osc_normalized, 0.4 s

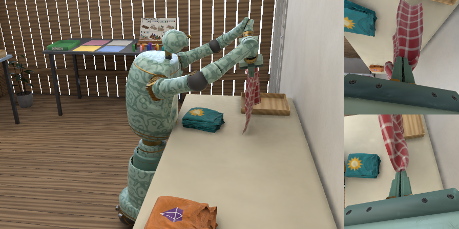R 572 -173 371, 11 58 -81, 99 1 14, 2. L 572 161 368, 11 -57 -82, 99 0 13, 2. Base. Camera 489 -1961 919, -16 90 -40, 99 17 -3

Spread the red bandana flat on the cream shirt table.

[0.011, 0.001, 0.008, -0.033, -0.018, -0.012, 1.00, 0.011, 0.002, 0.003, 0.052, -0.023, 0.014, 1.00, 0.000, 0.000, 0.000]
